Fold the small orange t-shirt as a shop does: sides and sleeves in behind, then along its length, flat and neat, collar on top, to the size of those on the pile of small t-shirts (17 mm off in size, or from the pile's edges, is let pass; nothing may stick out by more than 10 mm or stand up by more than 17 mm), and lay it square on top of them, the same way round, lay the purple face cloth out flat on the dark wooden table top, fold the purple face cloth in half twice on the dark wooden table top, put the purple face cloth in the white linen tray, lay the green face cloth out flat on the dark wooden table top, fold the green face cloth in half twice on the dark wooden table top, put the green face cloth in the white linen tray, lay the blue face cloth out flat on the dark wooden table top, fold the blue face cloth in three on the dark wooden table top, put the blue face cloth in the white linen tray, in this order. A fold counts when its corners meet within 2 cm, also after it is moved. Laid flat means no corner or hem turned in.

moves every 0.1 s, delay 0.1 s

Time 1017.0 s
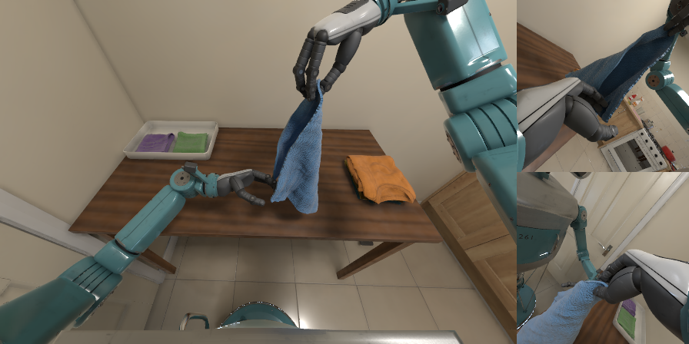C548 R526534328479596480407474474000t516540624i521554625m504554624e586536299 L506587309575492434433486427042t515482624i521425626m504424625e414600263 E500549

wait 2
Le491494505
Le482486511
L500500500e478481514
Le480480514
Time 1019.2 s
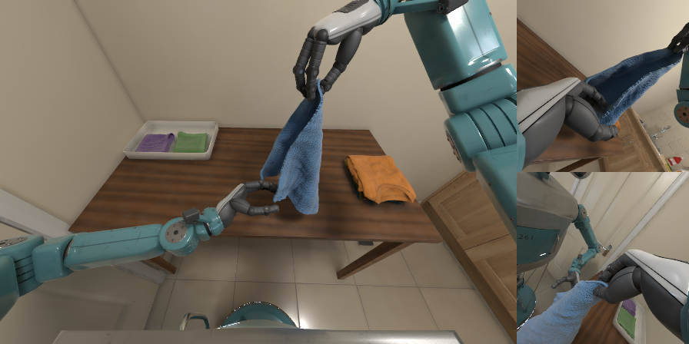C548 R526534328479596480407474474000t516540624i521554625m504554624e586536299 L510587306600492496495487401042t515482624i521425626m504424625e393583268 E500549

L504501498500482500500
L505500498500482500500
L505500498500482500500
L505500498500482500500e529523494
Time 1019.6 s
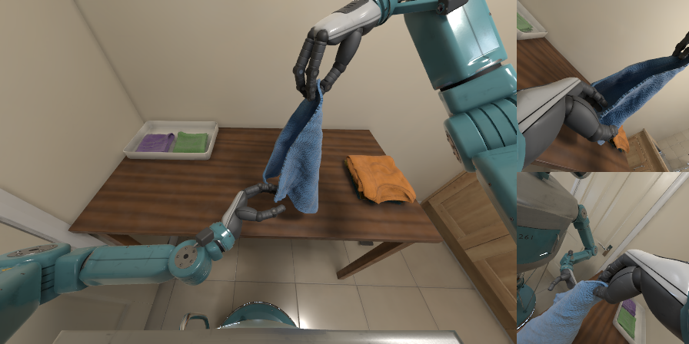C548 R526534328479596480407474474000t516540624i521554625m504554624e586536299 L512587306597492522521486403042t515482624i521425626m504424625e402592266 E500549

L504500498500486500500
L503500499500491500500
L501500500
hold
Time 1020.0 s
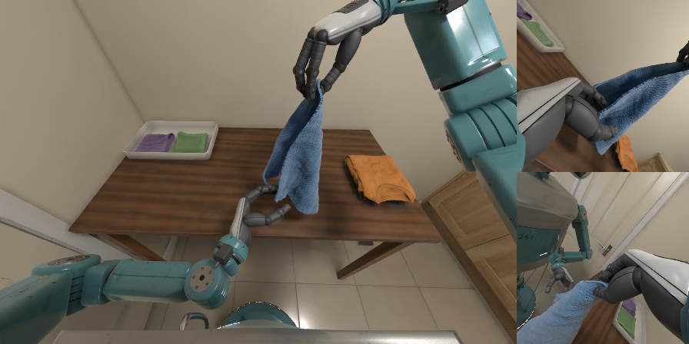C548 R526534328479596480407474474000t516540624i521554625m504554624e586536299 L513587306592493538537486408042t515482624i521425626m504424625e409597264 E500549

L500500500500499500500
L500500500
hold
hold
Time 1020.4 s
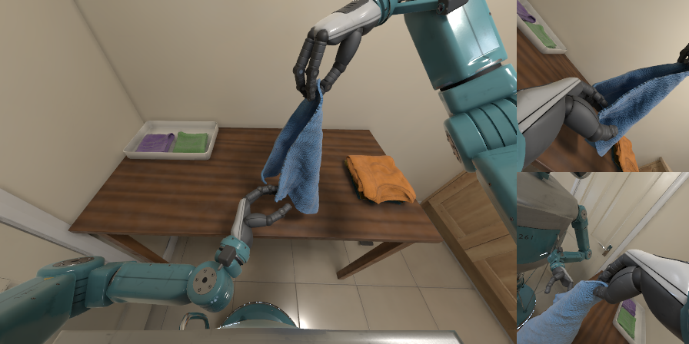C548 R526534328479596480407474474000t516540624i521554625m504554624e586536299 L513587306592493540538486409042t515482624i521425626m504424625e409597264 E500549

hold
hold
hold
hold
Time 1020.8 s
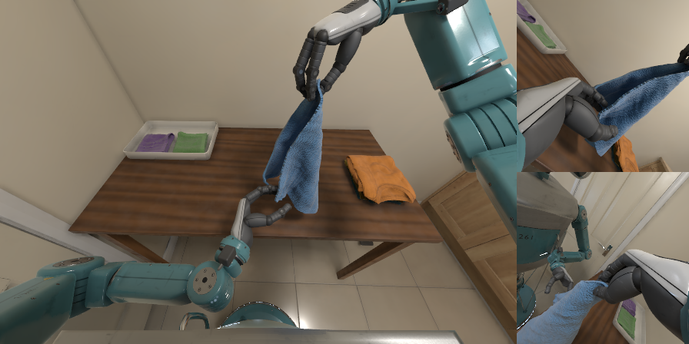C548 R526534328479596480407474474000t516540624i521554625m504554624e586536299 L513587306592493539538486409042t515482624i521425626m504424625e409597264 E500549

hold
L499500502i500501500m500501500
L499500503t500495500i500504500
L499500504t500498500i500503500m500502500
L499501504t500493500i500506500m500507500
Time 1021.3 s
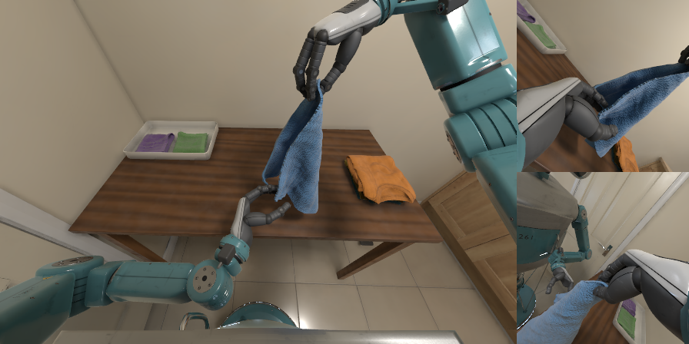C548 R526534328479596480407474474000t516540624i521554625m504554624e586536299 L513587307592492539538486409038t515479624i521428626m504426625e409597264 E500549

L499501504t500496500i500506500m500505500
L499501504t500494500i500506500m500506500
L499500504i500506500m500505500
L499500503t500494500i500506500m500507500
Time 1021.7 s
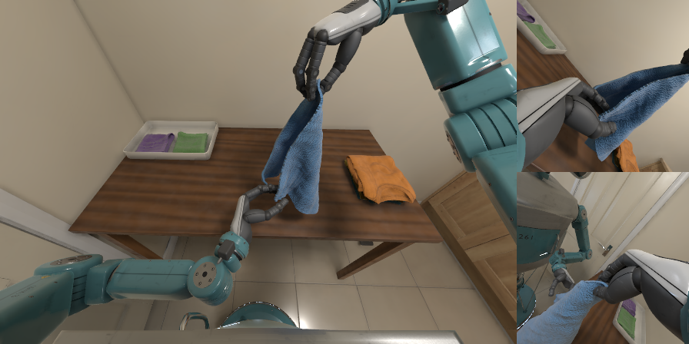C548 R526534328479596480407474474000t516540624i521554625m504554624e586536299 L512587308592492539538486409025t516473624i521435626m504433625e408596265 E500549

L499501503t500491500i500506500
L499501504t500496500i500506500m500505500
L499501504t500496500i500507500m500505500
L499500503t499496500i500507499m500505500
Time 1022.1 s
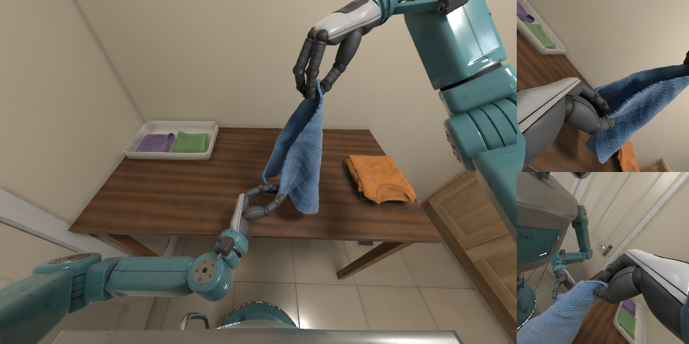C548 R526534328479596480407474474000t516540624i521554625m504554624e586536299 L512588310592492539538486409012t516467624i521441626m504439625e408596265 E500549

Li500507499m500505500
Lt500496500i500506500m500505500
L500500500t500495500i500505500m500505500
Lt500494500i500506499m500505500
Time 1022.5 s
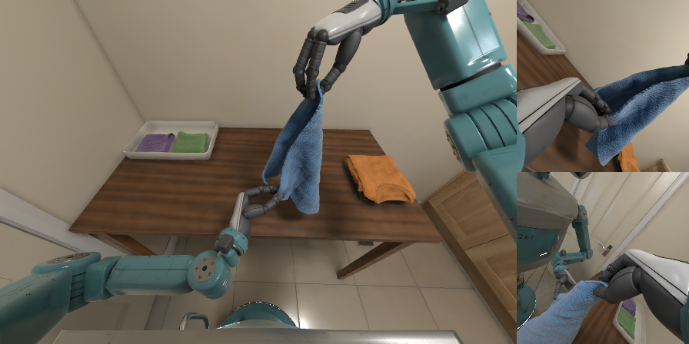C548 R526534328479596480407474474000t516540624i521554625m504554624e586536299 L512588310592493539538486409003t515464625i521448626m504445625e408596266 E500549

Lt500493499m500505499
Lt500496499i500503499m500506500
Lt501491498i499506498m500503499
Lt501483494i498511496m501505497
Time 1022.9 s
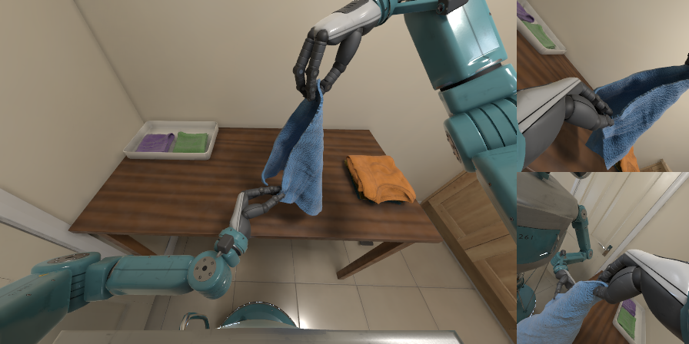C548 R526534328479596480407474474000t516540624i521554625m504554624e586536299 L512588310592493539538486409001t515464626i522448626m504449627e408596266 E500549

Lt502475491i498516493m501507495
Lt502474490i498517493
hold
hold
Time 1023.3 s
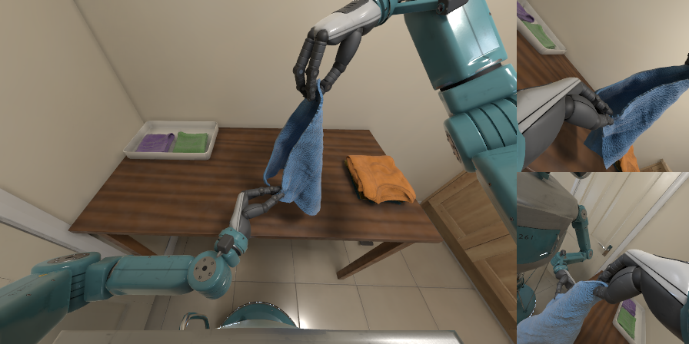C548 R526534328479596480407474474000t516540624i521554625m504554624e586536299 L512588310592493539538486409000t515462625i521449626m504449626e408596266 E500549

hold
hold
hold
hold
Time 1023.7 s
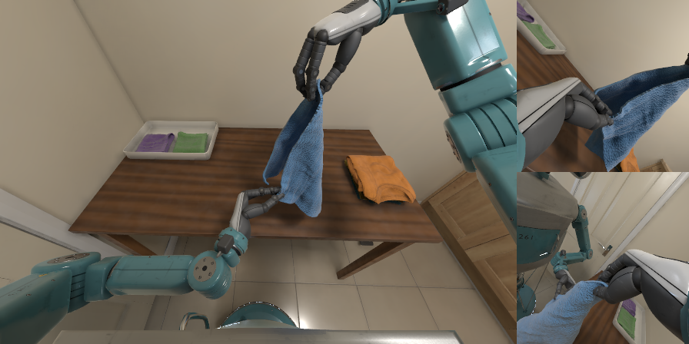C548 R526534328479596480407474474000t516540624i521554625m504554624e586536299 L512588310592493539538486409000t515462625i521449626m504449626e408596266 E500549

hold
hold
hold
hold
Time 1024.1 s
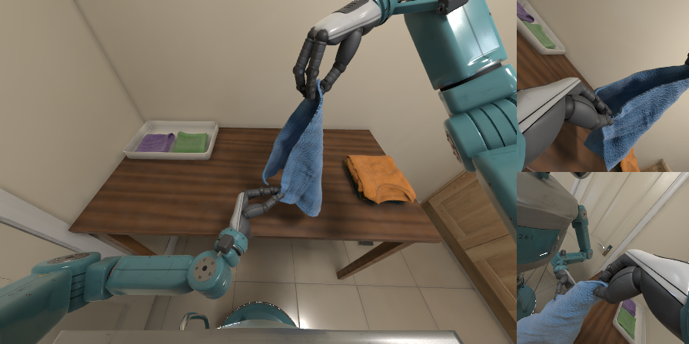C548 R526534328479596480407474474000t516540624i521554625m504554624e586536299 L512588310592493539538486409000t515462625i521449626m504449626e408596266 E500549

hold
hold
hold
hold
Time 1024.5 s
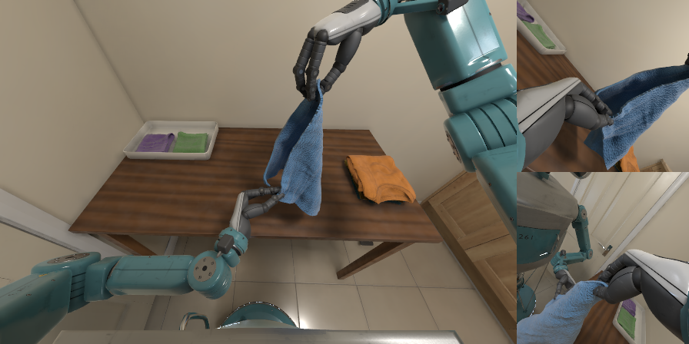C548 R526534328479596480407474474000t516540624i521554625m504554624e586536299 L512588310592493539538486409000t515462625i521449626m504449626e408596266 E500549

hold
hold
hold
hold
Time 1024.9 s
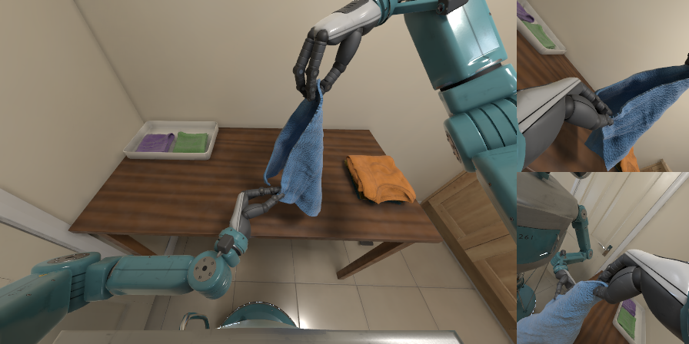C548 R526534328479596480407474474000t516540624i521554625m504554624e586536299 L512588310592493539538486409000t515462625i521449626m504449626e408596266 E500549

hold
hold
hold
L500500501500501500500
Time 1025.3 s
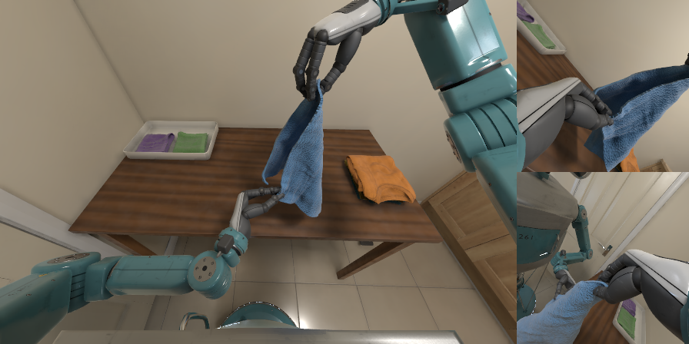C548 R526534328479596480407474474000t516540624i521554625m504554624e586536299 L512588310592493539538486409000t515462625i521449626m504449626e408596266 E500549

R500500500500502500500 L500500502500504500500
R500500500499503500500 L499500504500507500500
R500500500498505500500 L497500507500511500500
R500500500498507500500 L496500509500514500500
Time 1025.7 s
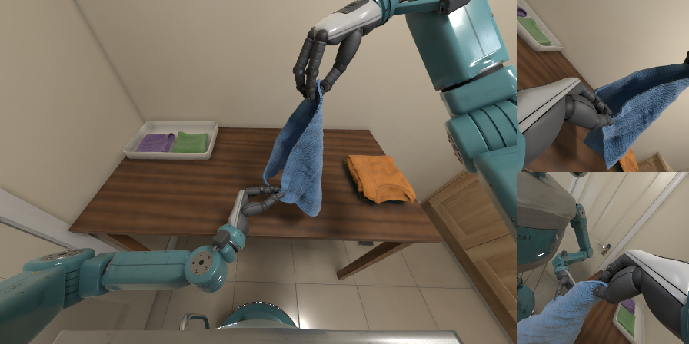C548 R526534328479595479406474478000t516540624i521554625m504554624e587537299 L512588312595492530529486405000t515462625i521449626m504449626e403592267 E500549

R501500500499508500500 L495499510500516500500
R501500500499508500500 L494499510500516500500
R501501500498508499500 L493499510500516500500
R501501500498508499500 L493499510500516500500
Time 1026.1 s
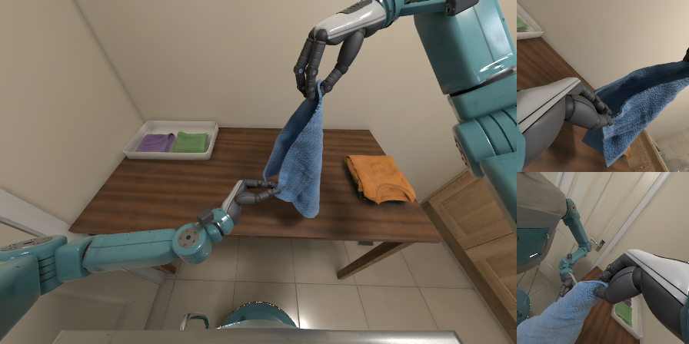C548 R526534328477595480404474489000t516540624i521554625m504554624e590538297 L510587315599492508507487401000t515463625i521449626m504449625e395584270 E500549

R501501500498508500500 L493498510500516500500
R502501500499508500500 L493498509500517500500
R502502500499508500500 L493498509500517500500
R502501500498508500500 L492499509500516501500
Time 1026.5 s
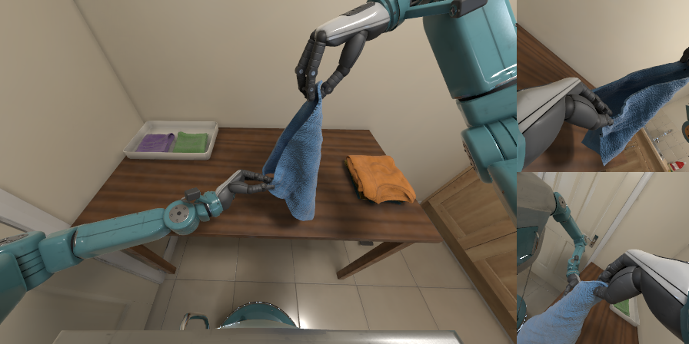C548 R527534328475595481403475501000t516540624i521554625m504554624e594540296 L507586318598492484483487402000t515463626i521449626m504449625e393583268 E500549

R502501500498509500500 L492500509500514502500
R502502500498510499500 L491498508500512503500e508511496
R502503500497512499500 L490495507501507506500e497493506
R502503499497514499500 L488493507502501509500e485475514
